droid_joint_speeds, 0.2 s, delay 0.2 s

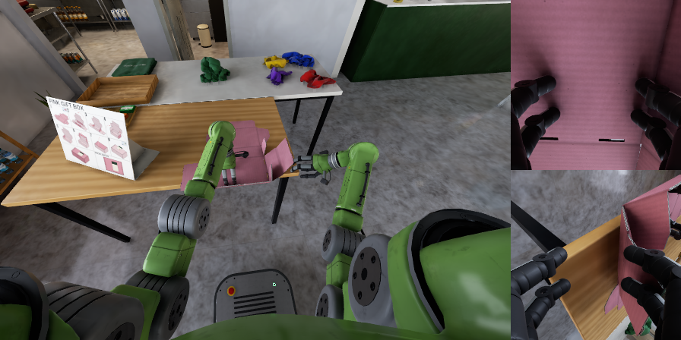R joints 30 -17 72 52 93 -129 -51, 522 -253 869, 35 61 -71, 5 74 67, 55, tips 18 -35 147, 18 35 147, -18 35 147, -18 -36 147. L joints -17 13 70 14 40 -119 57, 575 50 817, 1 1 -100, -100 -1 -1, 77, tips 18 46 147, 18 -47 147, -18 -46 147, -18 46 146. Torso joints 632. Base. Camera 102 -11 1470, 59 -7 -80, -12 -99 0

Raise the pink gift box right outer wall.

[-0.65, -0.01, 0.26, 0.14, -0.59, -0.16, 0.43, 0.56, 0.000, 0.000, 0.000, 0.000, 0.000, 0.000, 0.000, 0.000, 0.000, 0.000, 0.000, 0.000, 0.00, 0.00, 0.00, 0.00, 0.00, 0.00, 0.00, 0.37, 0.000, 0.000, 0.000, 0.000, 0.000, 0.000, 0.000, 0.000, 0.000, 0.000, 0.000, 0.000, 0.000, 0.000, 0.000, 0.00]
